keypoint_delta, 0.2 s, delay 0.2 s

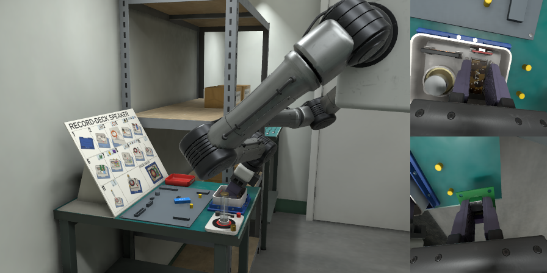R 153 333 1190, 0 100 0, 28 0 96, 15. L 89 377 1065, -48 87 14, 28 0 96, 23. Base. Camera 410, 0 18 98, 100 -1 0

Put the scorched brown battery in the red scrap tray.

R500500500501500505498500495 L500492500498500494502500506 B500500500
